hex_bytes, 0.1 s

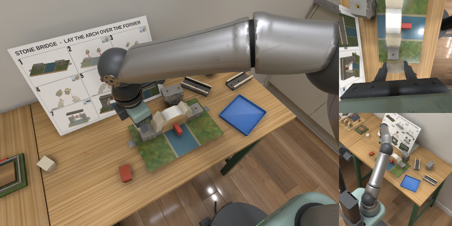R -73 476 288, 9 100 3, 59 -3 -81, 43. Camera 598, 3 82 56, 100 -3 0

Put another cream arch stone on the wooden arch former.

9308057C9821862861B38
